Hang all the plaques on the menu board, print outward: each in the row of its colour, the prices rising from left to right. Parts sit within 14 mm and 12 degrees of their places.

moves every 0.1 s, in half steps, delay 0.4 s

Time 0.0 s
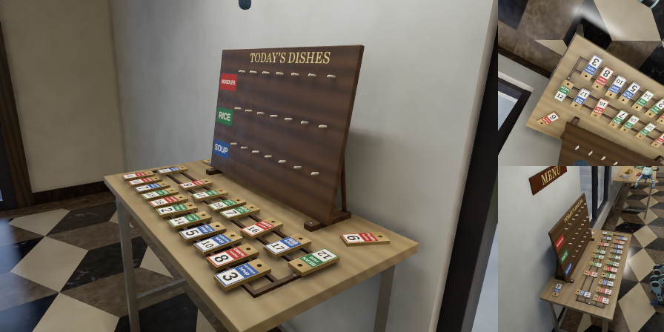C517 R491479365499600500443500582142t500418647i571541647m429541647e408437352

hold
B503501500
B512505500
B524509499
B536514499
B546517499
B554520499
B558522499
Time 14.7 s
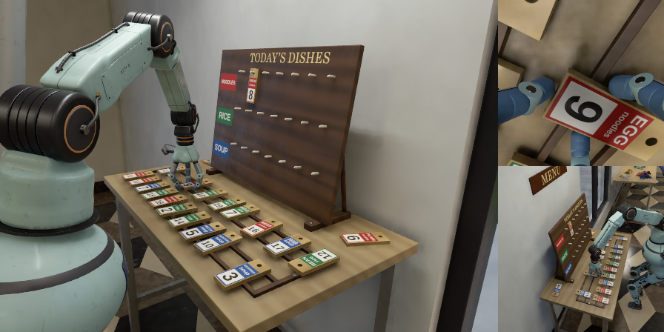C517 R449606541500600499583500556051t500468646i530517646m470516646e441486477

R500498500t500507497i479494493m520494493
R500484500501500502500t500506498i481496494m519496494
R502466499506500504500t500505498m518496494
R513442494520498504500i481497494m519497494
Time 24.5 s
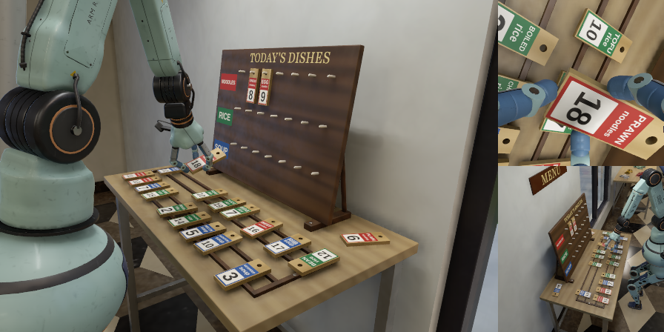C517 R464572490513590542582467546048t500470645i529516646m471516646e441440425

R603438468517512462500t500510497i479493493m521493493
R605440469514512462500
R605440472512510461500
R604444475509510460500
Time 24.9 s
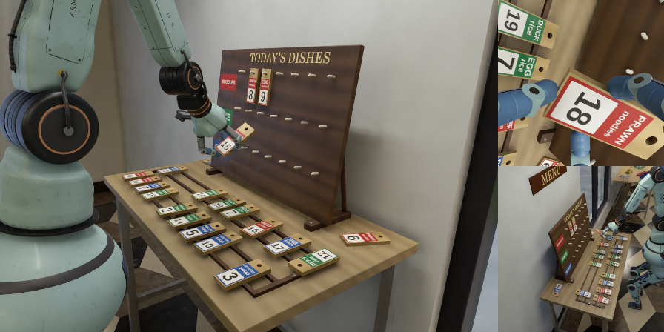C517 R489555483538573557573439530048t500470645i529516646m471516646e438436413

R608444475506512459500
R608448479504512460500m522494492
R613450484503510458500
R606458489501510462500
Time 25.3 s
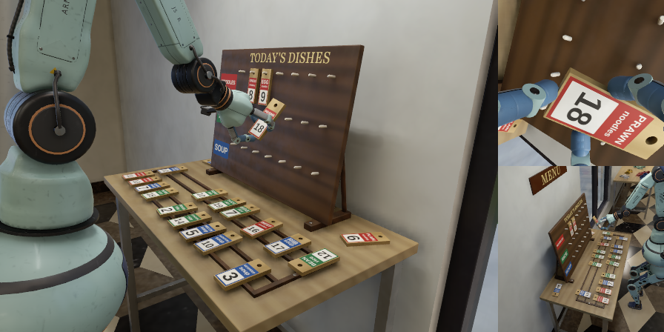C517 R512542477560554560555418518048t500471645i529516646m471516646e437435410

R580474500501508470500
R548488507500504482500t500509497i478493492
R523496506500502491500
hold
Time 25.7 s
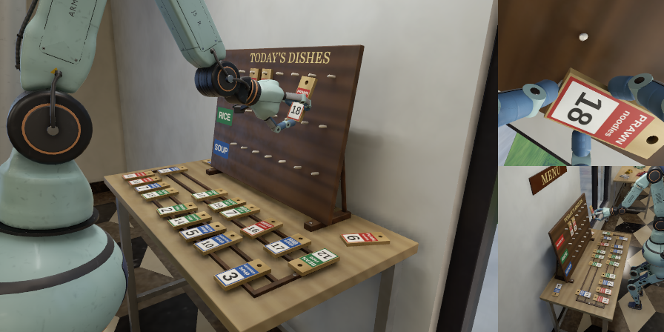C517 R532531472575534557533407513048t500471645i530516646m471517646e444437412

hold
R500502500
hold
hold
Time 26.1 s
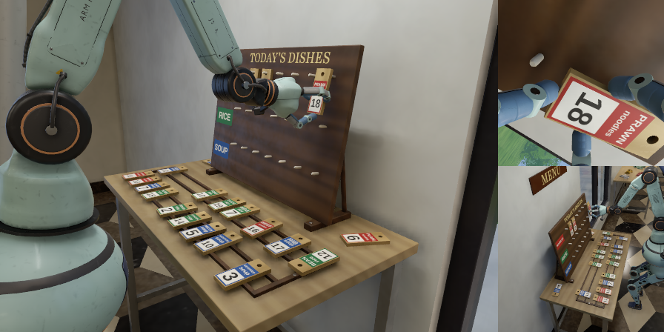C517 R545527472581523554519403512048t500471645i530517646m472517646e451440416

R500502500t500508497i478494492
hold
hold
R507502505501500497500
R514504511
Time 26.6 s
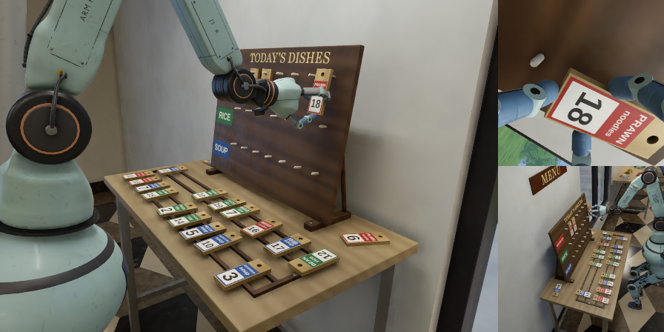C517 R545527472581522554519403512048t500471645i530517646m472517646e452441416

R521506516502500499500
R523504515
R522504513
R518502513
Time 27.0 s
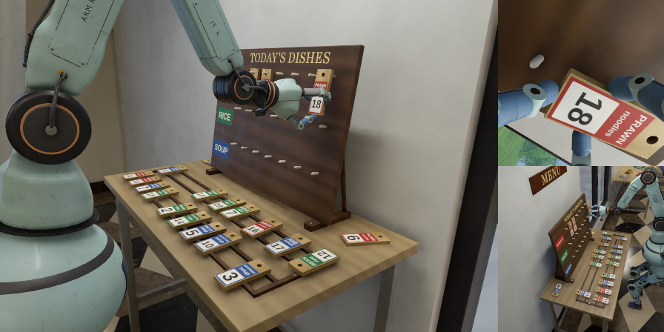C517 R546528473581521554518402512048t500471645i529517646m471517646e453441416

R511502508
Rt500507498i478495492m521494492
hold
hold
